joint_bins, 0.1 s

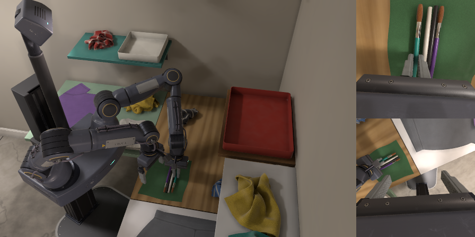R joints -19 44 28 84 -36 74 58, 444 41 1063, 0 0 -100, 0 -100 0, 110. L joints 55 68 48 110 -92 52 -19, 415 246 773, 5 -13 -99, -93 -36 0, 10. Torso joints 568. Base. Camera 998 -572 2154, -41 59 -70, 84 55 -2

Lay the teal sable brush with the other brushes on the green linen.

128 128 128 128 128 128 128 255 128 127 129 129 129 128 128 17 128 128 128 128
